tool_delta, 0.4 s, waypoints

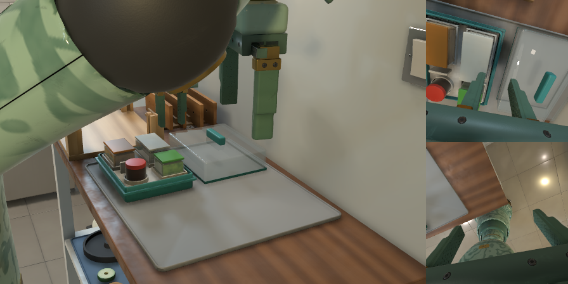R 37 181 544, 0 100 0, 26 0 -97, 110. L -88 384 1075, 0 100 -2, 88 1 48, 37. Base. Camera 503, 0 38 93, 100 -1 0

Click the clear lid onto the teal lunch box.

R500500500500500500500 L483602510499500500492
